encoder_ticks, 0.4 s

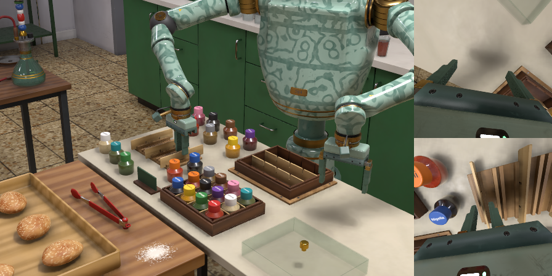R joints 70 54 -105 98 89 -70 -87, 399 -303 52, -1 0 -100, -37 -93 1, 26. L joints 74 45 -94 87 102 -85 69, 484 275 119, 0 0 -100, 0 -100 0, 110. Torso joints 425. Base. Camera 1941 694 916, -79 -46 -41, -50 86 0
2848,2659,850,3163,3061,1249,1056,26,2892,2564,982,3033,3205,1076,2829,110,425,0,0,2048

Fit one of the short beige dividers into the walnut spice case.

2831,2647,850,3140,3047,1268,1041,26,2891,2564,982,3033,3205,1076,2829,110,425,0,0,2048
